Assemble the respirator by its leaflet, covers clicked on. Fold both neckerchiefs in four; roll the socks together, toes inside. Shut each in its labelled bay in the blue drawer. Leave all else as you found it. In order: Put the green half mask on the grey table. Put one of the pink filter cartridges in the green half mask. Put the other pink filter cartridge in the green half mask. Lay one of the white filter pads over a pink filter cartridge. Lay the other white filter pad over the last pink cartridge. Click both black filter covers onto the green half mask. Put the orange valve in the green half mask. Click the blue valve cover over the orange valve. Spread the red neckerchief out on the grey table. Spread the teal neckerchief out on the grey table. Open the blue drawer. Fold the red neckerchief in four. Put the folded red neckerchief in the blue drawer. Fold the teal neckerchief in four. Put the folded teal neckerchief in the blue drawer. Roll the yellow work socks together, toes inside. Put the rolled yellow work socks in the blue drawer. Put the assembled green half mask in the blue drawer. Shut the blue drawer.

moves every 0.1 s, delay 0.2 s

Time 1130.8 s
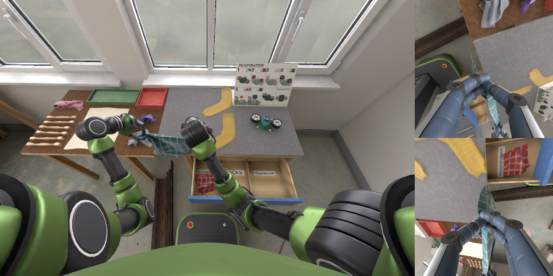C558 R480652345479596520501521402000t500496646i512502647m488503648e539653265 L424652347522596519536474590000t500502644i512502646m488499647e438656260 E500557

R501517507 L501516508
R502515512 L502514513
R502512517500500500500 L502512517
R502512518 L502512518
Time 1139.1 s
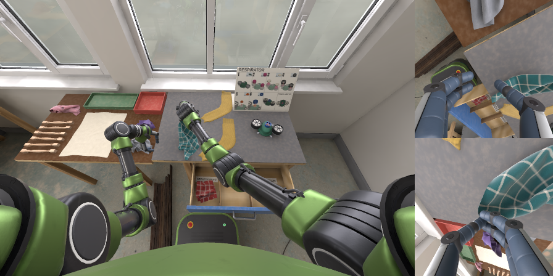C557 R461679414473591530498531405000t500496646i512502647m488502647e521630307 L426679362516599500554491584036t500527645i512474647m488473647e437654272 E500557

B538497500
B529497500
B518498500
hold
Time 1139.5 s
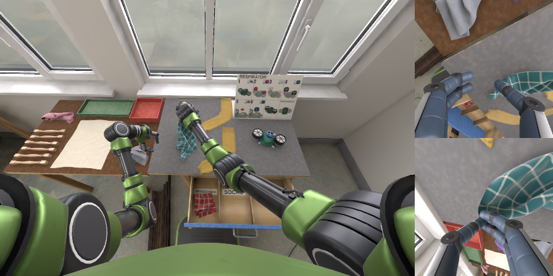C558 R461682406473591530499531405000t500496646i512502647m488502647e522633298 L426681353516599500554491584036t500527645i512474647m488473647e439656262 E500557

hold
hold
hold
hold
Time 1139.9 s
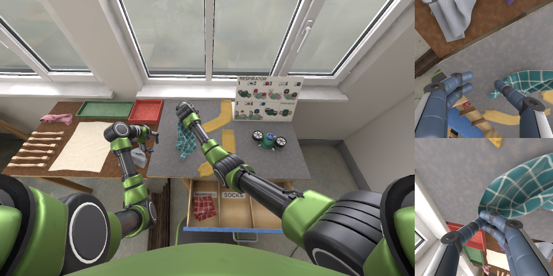C557 R459681409473591530499531405000t500496646i512502647m488502647e520633302 L424681356516599500553491584036t500527645i512474647m488473647e437656266 E500557

hold
hold
R501498498
hold
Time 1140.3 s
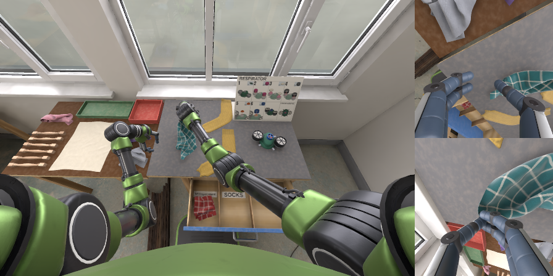C557 R459681411473591530499531405000t500496646i512502647m488502647e520633303 L424681358516599500554491584036t500527645i512474647m488473647e437656267 E500557

hold
hold
hold
hold
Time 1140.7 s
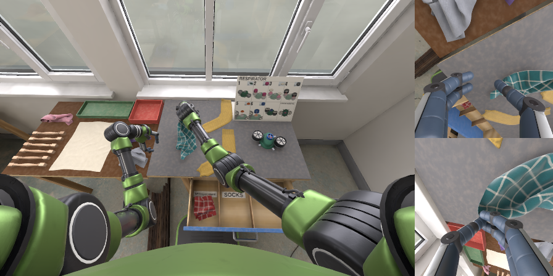C557 R459681411473591530499531405000t500496646i512502647m488502647e520633304 L424681358516599500553491584036t500527645i512474647m488473647e437656268 E500557

hold
hold
hold
hold
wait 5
